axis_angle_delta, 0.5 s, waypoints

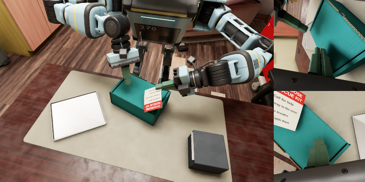R 569 -69 145, 36 25 -90, 57 -82 0, 0. L 579 57 151, 5 -87 -50, -3 50 -87, 0. Base. Camera 983 32 626, -61 -9 -79, -19 98 3

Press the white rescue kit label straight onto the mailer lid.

right position: 0.1 0.0 0.1; gripper: 0.0
left position: -4.1 -3.0 -2.0; rotation: -0.02 0.01 -1.00 23.3; gripper: 0.5
base: 0.0 0.0 0.0
